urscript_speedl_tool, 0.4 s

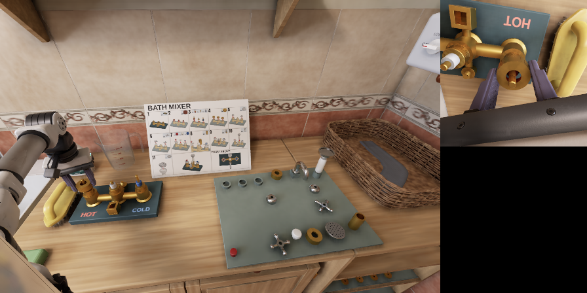R -444 479 426, -1 100 0, -89 0 -47, 42. Base. Head 28 37. Camera 1473, 0 61 80, 100 0 0

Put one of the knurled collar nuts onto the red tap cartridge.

speedl(in_tool([0.000, 0.001, 0.010, 0.00, 0.00, 0.00]), a=5)
rq_move(180)
set_base([0.000, 0.000, 0.000])
set_head([0.00, 0.00])
